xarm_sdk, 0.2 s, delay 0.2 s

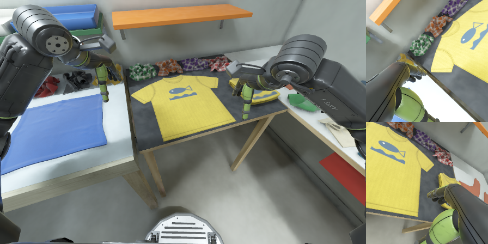R 455 -178 159, 0 -1 -100, 100 0 0, 96, tips 15 -12 123, 21 106 124, 4 106 125, -13 107 122, -28 104 102. L 498 254 187, 0 0 -100, -100 0 0, 96, tips 15 12 123, 21 -106 124, 4 -106 125, -13 -107 122, -28 -104 102. Base. Camera 98 7 472, 66 1 -75, 2 -100 0
right.set_servo_cartesian([454.9, -177.8, 159.3, 180.0, 0.3, 90.0])
right.set_gripper_position(850)
right.move_thumb(14.9, -12.0, 123.1)
right.move_index(21.1, 105.6, 124.3)
right.move_middle(3.9, 106.3, 125.3)
right.move_ring(-12.6, 106.7, 121.6)
right.move_little(-28.2, 104.3, 102.2)
left.set_servo_cartesian([498.2, 254.4, 186.9, 180.0, -0.3, -90.0])
left.set_gripper_position(850)
left.move_thumb(15.0, 12.0, 123.1)
left.move_index(21.1, -105.6, 124.2)
left.move_middle(4.0, -106.2, 125.3)
left.move_ring(-12.6, -106.9, 121.5)
left.move_little(-28.2, -104.3, 102.2)
base.move(0.0, 0.0, 0.0)

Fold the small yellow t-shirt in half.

right.set_servo_cartesian([456.4, -182.5, 157.7, 180.1, 0.0, 90.0])
left.set_servo_cartesian([499.6, 249.6, 187.3, 179.9, 0.0, -90.0])
base.move(40.0, -69.6, 6.8)
